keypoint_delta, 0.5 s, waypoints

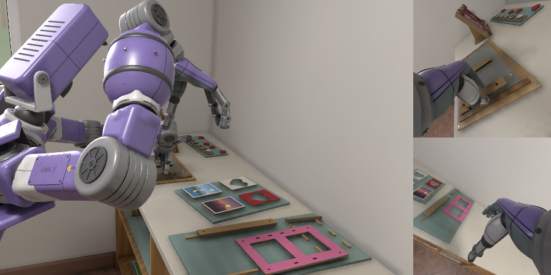R -18 214 818, 0 100 0, 94 0 35, 96, tips 15 -12 123, 21 106 124, 4 106 125, -13 107 122. L -146 617 1570, 1 100 0, 35 -1 -94, 11, tips 15 -29 125, 15 -66 125, 6 -44 73, -10 -40 65. Base. Camera 661, 1 29 96, 100 -4 0

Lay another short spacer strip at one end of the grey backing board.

R499500501 L502510499498500506502500498t500498500i500501500m500500501r500500501 B500500500
